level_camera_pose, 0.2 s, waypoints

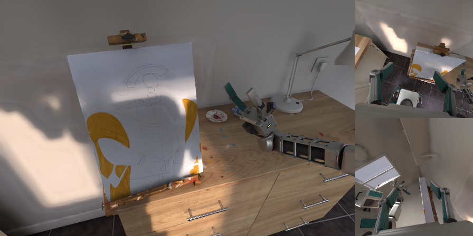R 189 285 518, -59 -80 -1, -38 28 88, 100. L -204 15 300, -18 86 48, 94 0 34, 122. Camera 602, 0 60 80, 100 0 0
R547571379441420499462528588100 L449504325482586548594500534122

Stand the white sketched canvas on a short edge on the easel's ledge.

done
